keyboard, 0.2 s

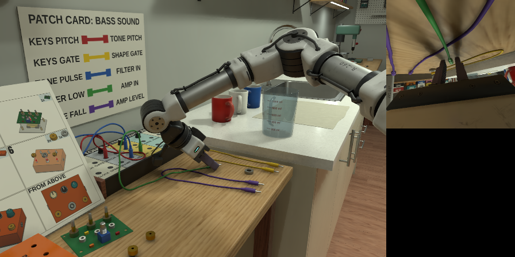R 48 356 807, 63 70 33, -47 0 88, 22. Base. Camera 342, 0 30 95, 100 0 0

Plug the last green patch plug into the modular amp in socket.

> f1 w1 x22
